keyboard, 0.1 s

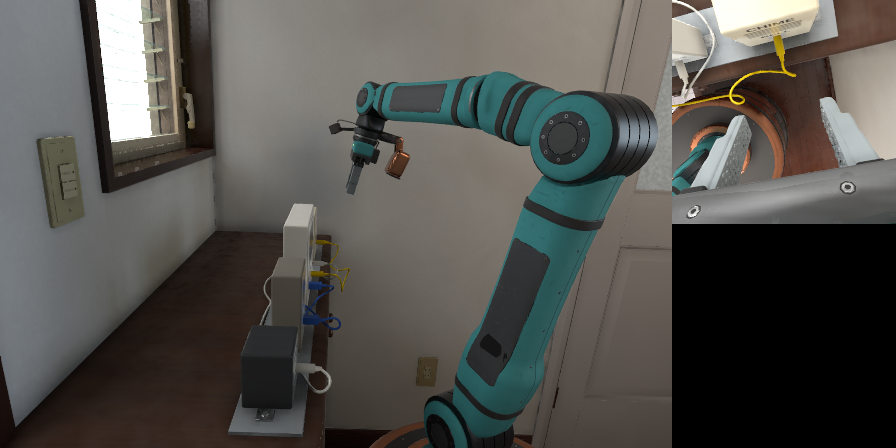R 46 188 1046, -24 97 0, 0 0 100, 60. Camera 390, 1 27 96, 100 -4 0

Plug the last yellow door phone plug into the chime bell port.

esc
